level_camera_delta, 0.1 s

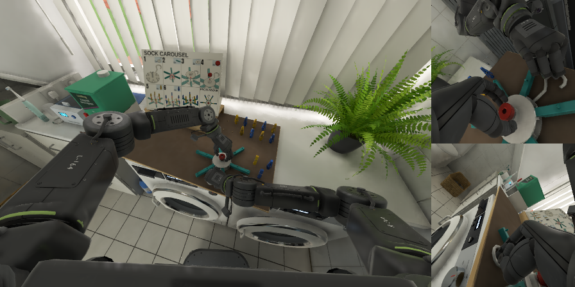R -17 557 269, -8 93 35, -83 -26 50, 0, tips 18 37 68, 15 39 104, 5 37 62, -9 34 56, -19 33 50. L 28 521 370, -1 100 0, -85 -1 52, 33, tips 13 -16 104, 19 -62 105, 5 -62 105, -8 -34 53, -19 -34 47. Base. Head 2 49. Camera 580, 0 76 65, 100 0 0

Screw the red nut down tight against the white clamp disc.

R499500500t500500499i500502500m500500500r500500500l500500500 L501499501499437500499t500500500i500500500m500499500r500500502l500500500 B500500500
